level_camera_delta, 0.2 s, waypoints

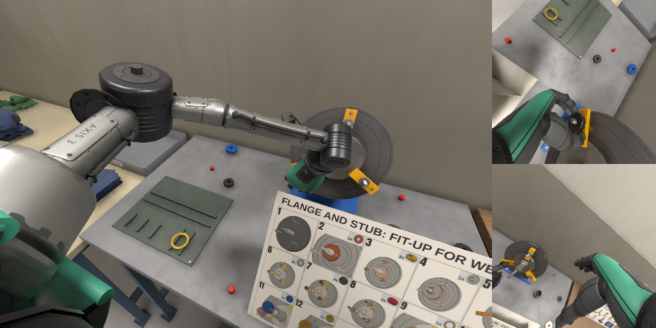R 336 -23 267, 0 100 0, 43 0 90, 96, tips 15 -12 123, 21 106 124, 4 106 125, -13 107 122, -28 104 102. L 153 391 442, 36 50 79, 59 -78 22, 41, tips 16 -19 124, 23 -74 125, 5 -76 125, -10 -42 57, -22 -41 51. Base. Head 26 39. Camera 571, -1 65 76, 100 1 0

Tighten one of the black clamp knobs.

R499499500 L500500501482475461508t500505500i500496500m501498500r500501506l501502505 B500500500
